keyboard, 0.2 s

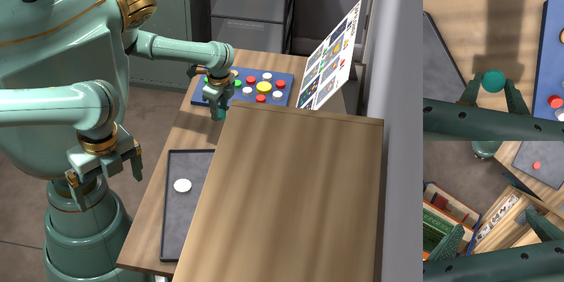R -215 870 771, 0 100 0, 80 0 61, 110. L -13 1261 1420, -1 100 -1, 53 1 85, 41. Base. Camera 1348, -2 70 72, 100 3 0

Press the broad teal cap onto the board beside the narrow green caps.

L> a7 w47 x10
